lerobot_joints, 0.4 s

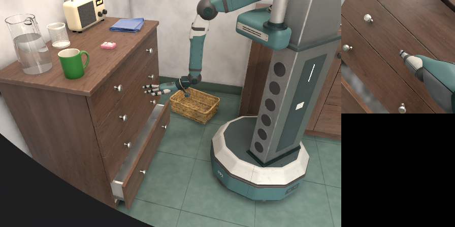R joints -57 100 78 -61 0, 357 478 490, 24 36 -90, 50 76 43, 31, tips 55 104 74, 27 141 100, 1 159 93. Torso joints 599. Camera -738 991 1325, 70 -37 -61, -48 -88 -2
{"j1.pos": -56.6, "j2.pos": 100.5, "j3.pos": 78.3, "j4.pos": -61.0, "j5.pos": -0.2, "grip.pos": 33, "thumb_x.pos": 55.2, "thumb_y.pos": 103.6, "thumb_z.pos": 74.1, "index_x.pos": 26.6, "index_y.pos": 141.1, "index_z.pos": 100.1, "middle_x.pos": 0.9, "middle_y.pos": 159.1, "middle_z.pos": 92.8, "t1.pos": 599.3}

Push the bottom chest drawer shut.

{"j1.pos": -57.9, "j2.pos": 98.6, "j3.pos": 91.0, "j4.pos": -70.0, "j5.pos": -0.1, "grip.pos": 30, "thumb_x.pos": 55.4, "thumb_y.pos": 103.9, "thumb_z.pos": 74.6, "index_x.pos": 27.2, "index_y.pos": 143.5, "index_z.pos": 96.9, "middle_x.pos": 3.5, "middle_y.pos": 154.1, "middle_z.pos": 100.7, "t1.pos": 599.3}
